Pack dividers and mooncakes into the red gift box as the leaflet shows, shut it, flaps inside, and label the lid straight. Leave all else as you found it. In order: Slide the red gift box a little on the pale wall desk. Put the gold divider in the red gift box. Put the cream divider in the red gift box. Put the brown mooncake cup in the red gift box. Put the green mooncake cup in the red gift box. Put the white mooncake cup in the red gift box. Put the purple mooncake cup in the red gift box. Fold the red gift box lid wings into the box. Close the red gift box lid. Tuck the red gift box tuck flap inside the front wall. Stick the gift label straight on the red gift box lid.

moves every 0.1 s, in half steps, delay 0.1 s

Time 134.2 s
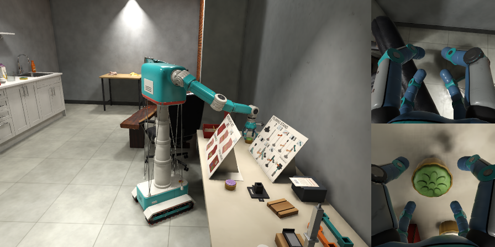C519 R628668654500600500426500433084t500451623i549500623m500549623r451500623e561596637 L512597844570571507556450434035t500524623i524500623m500476623r476500623e407546865

R498512500
hold
hold
hold
hold
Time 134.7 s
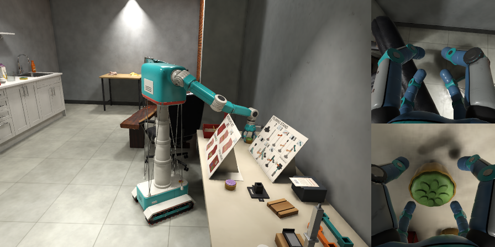C519 R628671654500600500426500433084t500451623i549500623m500549623r451500623e561597638 L512597844570571507556450434035t500524623i524500623m500476623r476500623e407546865

hold
hold
hold
Rt500505500i494500500m500495500r506500500
hold
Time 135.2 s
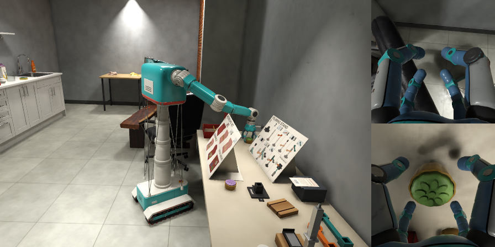C519 R628671654500600500426500433084t500451623i549500623m500549623r451500623e561597638 L512597844570571507556450434035t500524623i524500623m500476623r476500623e407546865

Rt500505500m500495500
Rt500505500i495500500m500495500r505500500
Rt500505500i495500500m500495500r505500500
Rt500505500i495500500m500495500r505500500
Rt500505500i495500500m500495500r505500500
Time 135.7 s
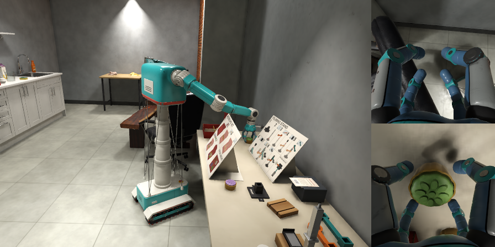C519 R628671654500600500426500433069t500459623i541500623m500541623r459500623e561597638 L512597844570571507556450434035t500524623i524500623m500476623r476500623e407546865

Rt500505500i495500500m500495500r505500500
Rt500505500i495500500m500495500r505500500
Rt500505500i496500500m500495500r504500500
Rt500505500i496500500m500495500r505500500
Rt500499500i496500500m500498500
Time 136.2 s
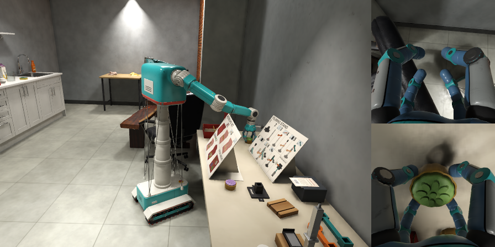C519 R628671654500600500426500433056t500466623i535500623m500535623r465500623e561597638 L512597844570571507556450434035t500524623i524500623m500476623r476500623e407546865

Rt500504499i495500499m500494499r505500499
Rt500512496i483500495m500482494r516500495
Rt500521493i473500490m500472489r527500490
Rt500522492i471500488m500470487r529500488
Rt500521492m500471488
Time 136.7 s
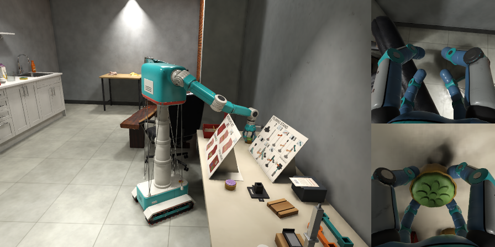C519 R628671654500600500426500433053t500467623i533500623m500533623r467500623e561597638 L512597844570571507556450434035t500524623i524500623m500476623r476500623e407546865

hold
hold
hold
hold
hold
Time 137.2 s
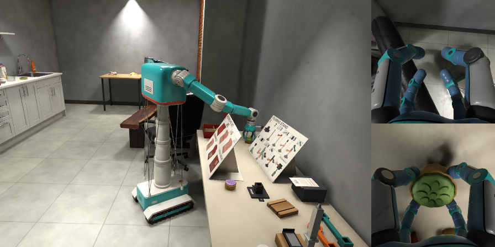C519 R628671654500600500426500433052t500468623i533500622m500533623r467500622e561597638 L512597844570571507556450434035t500524623i524500623m500476623r476500623e407546865

R498482498
R498466498
R500452498
R498442500e498486478
R498426500
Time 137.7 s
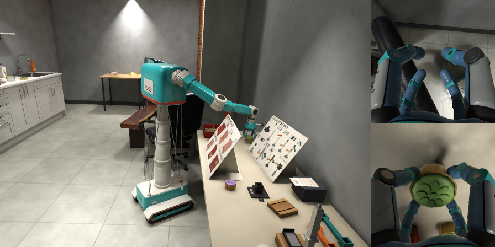C519 R628666653500600500426500433052t500468623i533500622m500533623r467500622e561594634 L512597844570571507556450434035t500524623i524500623m500476623r476500623e407546865

R494414503500496500500
R488404512500486500500
R479400522500480500500
R476400526500476502500
R476400526500474502500
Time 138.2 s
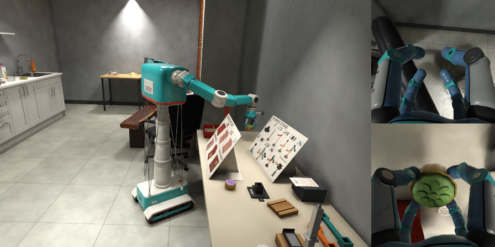C519 R626643656501600500432500427052t500468623i533500622m500533623r467500622e560586626 L512597844570571507556450434035t500524623i524500623m500476623r476500623e407547865

R476398526502472500500
R474400527502472500500e502464489
R470400527500474500500
R468404528500474500500e505446491
R462410527500474500500e504428489
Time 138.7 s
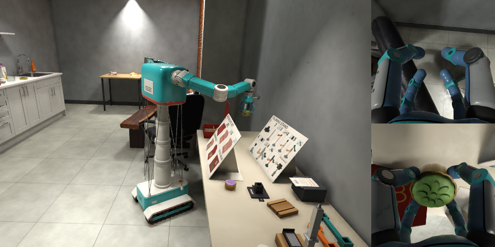C519 R618614665501600500455500411052t500468623i533500622m500533623r467500622e561571622 L512597844570571507556450434035t500524623i524500623m500476623r476500623e407547865

R454418526500474502500e495428485
R444424528500472502500e493440485
R438430527500472500500e490454488
R430436528500474500500e485450486
R421442528500474500500e484450487
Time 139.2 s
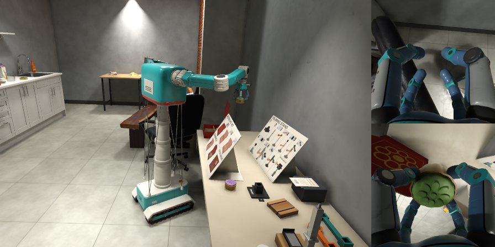C519 R604593673501600500479500402052t500468623i533500622m500533623r467500622e559555618 L512597844570571507556450434035t500524623i524500623m500476623r476500623e407547865

R415450527500474502500
R413458525500474502500
R419474522500474500500
R426490521502474500500
R434508517502474502500
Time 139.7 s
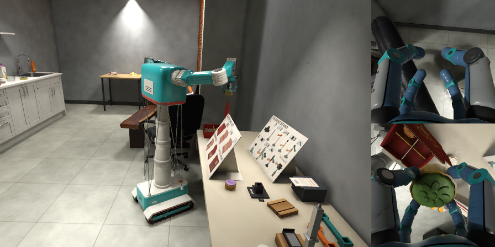C519 R582584680501600500503500400052t500468623i533500622m500533623r467500622e554547615 L512597844570571507556450434035t500524623i524500623m500476623r476500623e407547865

R443526512500472502500
R453546508500472500500
R460562505500474500500
R468578501500474500500
R476590500500474500500e499538492
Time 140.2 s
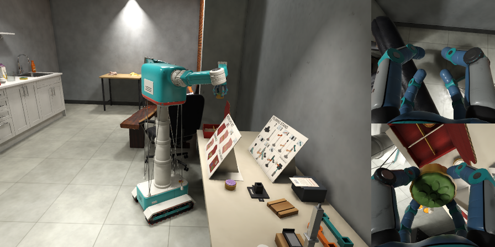C519 R569596682500600500529499404052t500468623i533500622m500533623r467500622e552549612 L512597844570571507556450434035t500524623i524500623m500476623r476500623e407547865

R479596497502474500500e496548490
R479598497502474500500e497552492
R477600498500474500500e499552496 Le502500500
R479598497500474500500
R479598497500472500500
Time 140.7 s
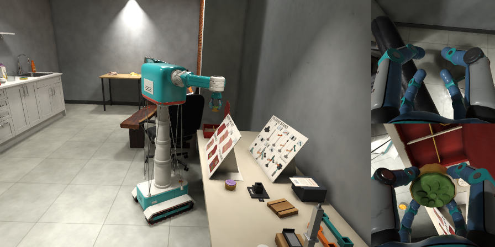C519 R563620682500600500549500413052t500468623i533500622m500533623r467500622e552561611 L512597844570571507556450434035t500524623i524500623m500476623r476500623e408546865

R479600497500472500500
R479600497500474500500
R479592497500476498500
R486554498500484498500
R494516499
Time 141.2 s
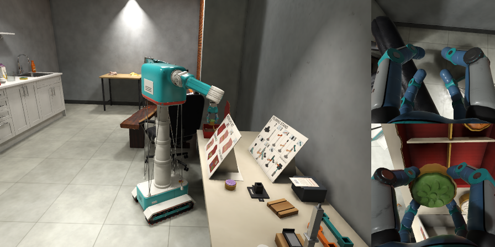C519 R557650681500600500571500429052t500468623i533500622m500533623r467500622e549580612 L512597844570571507556450434035t500524623i524500623m500476623r476500623e407546865

hold
hold
R498518500500502500500
R496540501
R496548501
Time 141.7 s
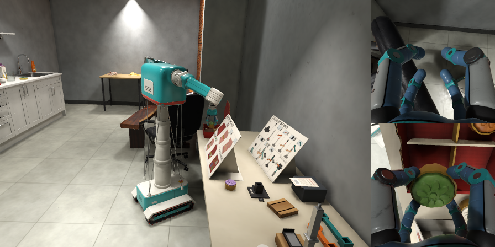C519 R557652681500600500571500430052t500468623i533500622m500533623r467500622e549581612 L512597844570571507556450434035t500524623i524500623m500476623r476500623e407546865

R498546500
R498544500
R498540500
R500532500
R500524500
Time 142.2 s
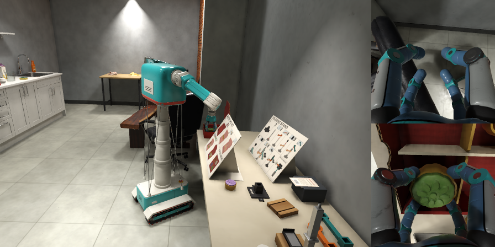C519 R557665681500600500571500429052t500468623i533500622m500533623r467500622e547589614 L512597844570571507556450434035t500524623i524500623m500476623r476500623e407546865

R498518500
R498514500
R500506500
hold
hold
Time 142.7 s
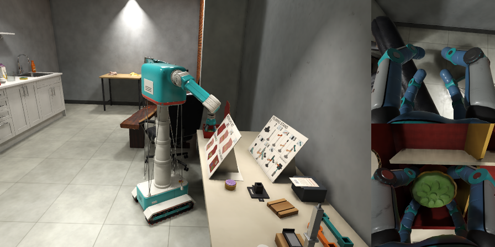C519 R557671681500600500571500429052t500468623i533500622m500533623r467500622e546593615 L512597844570571507556450434035t500524623i524500623m500476623r476500623e407546865

hold
Re487512496
Re468534493
R498498500e455550496
Re451554498
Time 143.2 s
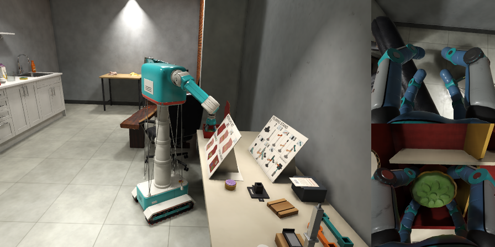C519 R557671681500600500571500429052t500468623i533500622m500533623r467500622e540599614 L512597844570571507556450434035t500524623i524500623m500476623r476500623e408546865

Re448556503
Re444558507
Re442558514
Re441558520
R500498500e442556526
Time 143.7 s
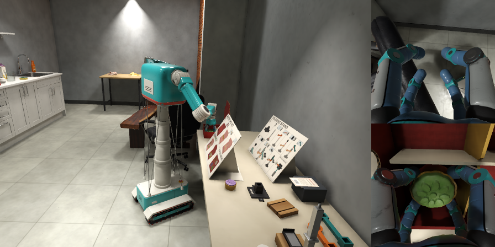C519 R557671681500600500571500429052t500468623i533500622m500533623r467500622e529611616 L512597844570571507556450434035t500524623i524500623m500476623r476500623e408546865

Re444552530
Re463534520
hold
hold
R500496500t500514495i479500493m500479493r521500493
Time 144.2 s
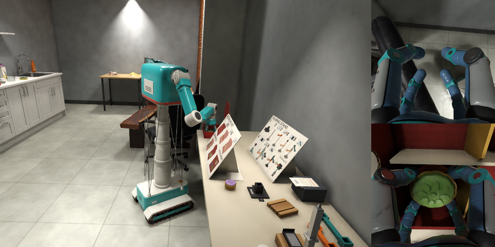C519 R557671681500600500571500429052t500468623i533500622m500533623r467500622e518621621 L512597844570571507556450434035t500524623i524500623m500476623r476500623e408546865

R500494500t500504499i494500499m500494499r506500499e511490492
R500494500502502500500t500499500i501500500m500501500r499500500e516486487
R500494500t500498500i502500500m500502500r498500500e514486487
R498486500500500500500t500497500i503500500m500503500r497500500
R498476498
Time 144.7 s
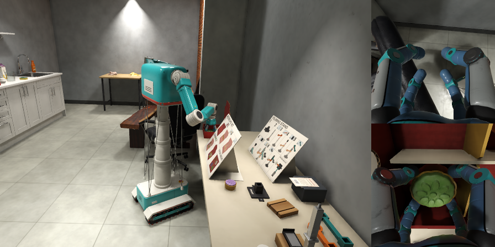C519 R557670681500600500570500429057t500465623i535500623m500536623r465500623e521619619 L512597844570571507556450434035t500524623i524500623m500476623r476500623e407546865

R500470498t500498500i502500500m500502500r498500500e517484491
R500464500e528474485
R500454500t500499500e534468484
R499446496t500499500i501500500m500501500r499500500e537460481
R498442488500504502500r499500500e525462478
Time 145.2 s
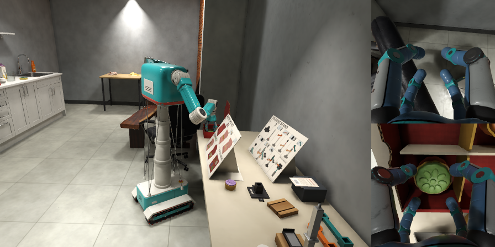C519 R557660681500600500570500429062t500463623i537500623m500538623r463500623e528611615 L512597844570571507556450434035t500524623i524500623m500476623r476500623e407546865

R497448472503510504500
R495466444505518505500
R493486420507526505500
R492496408507530505500e421460440
R496496407507530505500e419464451
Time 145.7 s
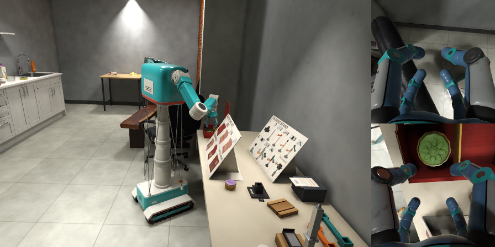C519 R556651670497600504561504421063t500462623i538500623m500538623r462500623e522603606 L512597844570571507556450434035t500524623i524500623m500476623r476500623e408546865

R504496416505526505500e433468463
R512498427502518502500e453474475
R524500441502510498500
R537498453499502494500
R547498468494492491500
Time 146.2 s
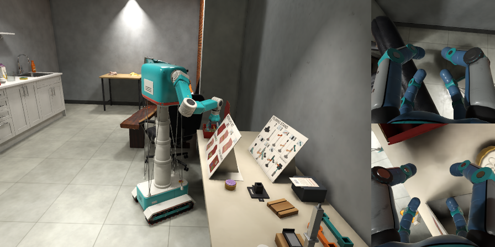C519 R559651648497600509543509410063t500462623i538500623m500538623r462500623e507594596 L512597844570571507556450434035t500524623i524500623m500476623r476500623e407547865

R559498480492486489500
R569500490492480487500
R575500497491474483500
R575498499489472482500
R571498500489474484500e543502517
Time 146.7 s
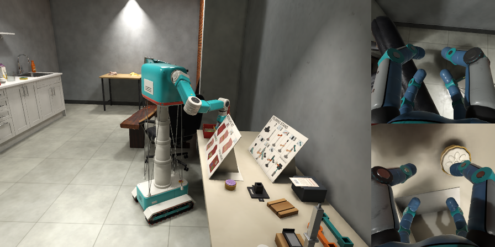C519 R577651644508600502559497419063t500462623i538500623m500538623r462500623e518592598 L512597844570571507556450434035t500524623i524500623m500476623r476500623e407547865

R545498501494484491500
hold
R500498500500500498500
hold
hold
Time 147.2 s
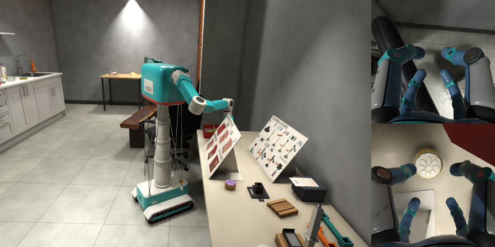C519 R585651644514599499566490426063t500462623i538500623m500538623r462500623e522592600 L512597844570571507556450434035t500524623i524500623m500476623r476500623e407546865

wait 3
R498498500
hold
hold
R500524502t500495500i505500500m500504500r495500500
R501546504t500492500i508500500m500508500r492500500
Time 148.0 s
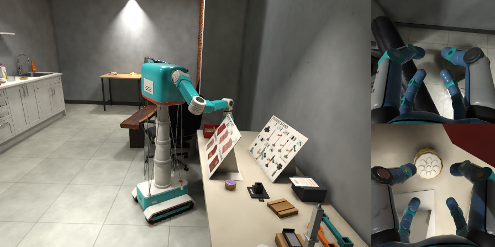C519 R585653645514599499566490426064t500461623i539500623m500539623r461500623e522593600 L512597844570571507556450434035t500524623i524500623m500476623r476500623e408546865

R499550504m500507500
R498542502
R500538500
R500536500
R500534500
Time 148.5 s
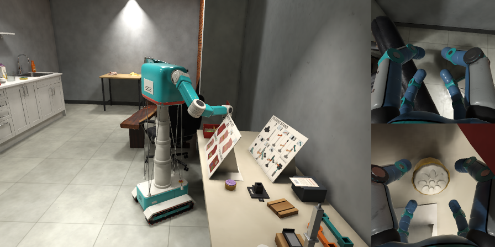C519 R585665645514599499566490426077t500454623i545500623m500545623r455500623e521598602 L512597844570571507556450434035t500524623i524500623m500476623r476500623e408546865

R498532500
R498518500
Re497510505
R500498500
hold
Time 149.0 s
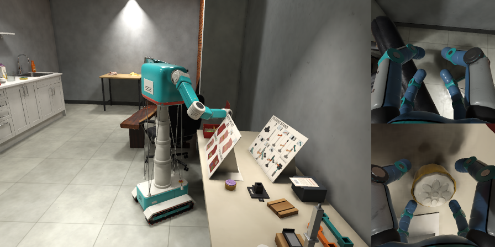C519 R585671645514599499566490425078t500454623i546500623m500545623r454500623e521602604 L512597844570571507556450434035t500524623i524500623m500476623r476500623e407546865

Rt500504500i496500500m500496500r504500500
Rt500505500i495500500m500495500r505500500
R500500498t500505500i495500500m500495500r505500500
Rt500505500i495500500m500495500r505500500
Rt500505500i495500500m500495500r505500500
Rt500505500i495500500m500495500r505500500
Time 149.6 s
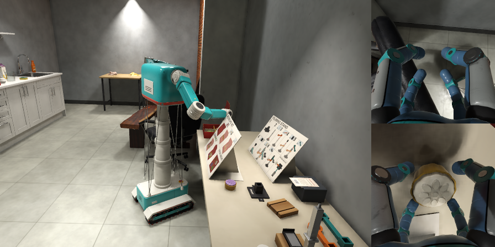C519 R585671645514599499566490426067t500460623i541500623m500540623r459500623e521602604 L512597844570571507556450434035t500524623i524500623m500476623r476500623e407546865

Rt500505500i495500500m500495500r505500500
Rt500505500i495500500m500495500r505500500
Rt500505500i495500500m500495500r505500500
Rt500499500i499500500m500501500r499500500
Rt500507498i489500497m500488497r511500497
R500496500t500516495i478500493m500477492r523500493
R500484500t500522492i470500488m500469487r531500487
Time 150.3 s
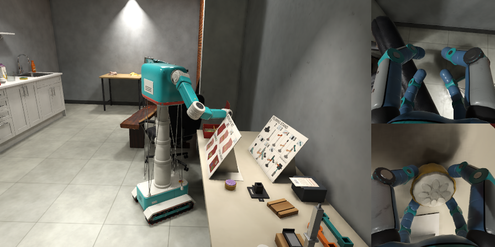C519 R585671645514599499566490426057t500466623i534500623m500535623r465500623e521602604 L512597844570571507556450434035t500524623i524500623m500476623r476500623e407546865

R500468500
R498454500m500471488r529500488
R498444498
R495432497e501470484
R489420494e494464479
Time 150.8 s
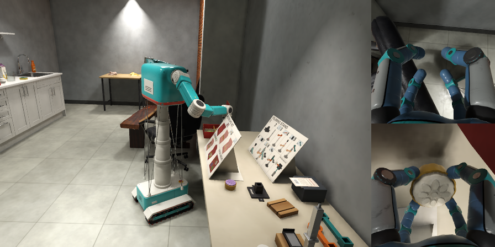C519 R585660645514599499566490426053t500467623i533500623m500534623r466500623e521596601 L512597844570571507556450434035t500524623i524500623m500476623r476500623e407547865

R467416487e477456471
R448420480e460452466
R440428480500498500500e450458470
R443436485
R456454503500498500500
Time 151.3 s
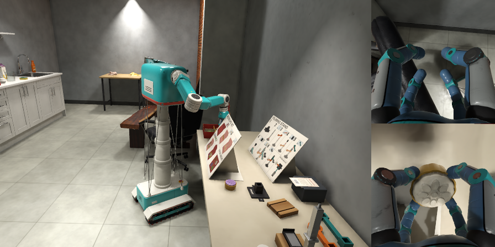C519 R575641642514599500567490426053t500467623i533500623m500534622r466500623e513586594 L512597844570571507556450434035t500524623i524500623m500476623r476500623e408546865

R471474523500498502500
R490494546500498502500
R505512568500498500500
R518526582500498500500
R525534589500498500500e583544547
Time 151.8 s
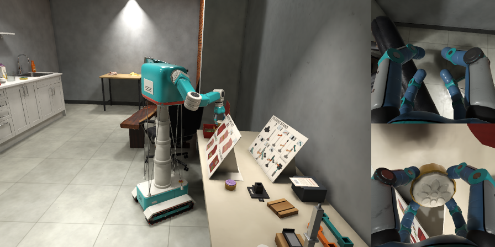C519 R570638653514599500568490427053t500467623i533500623m500534622r466500623e521586597 L512597844570571507556450434035t500524623i524500623m500476623r476500623e407546865

R526536591500498500500e577558560
R526536593500496500500e568564568
R526536593e561564575
R523534587502498500500
R513518555
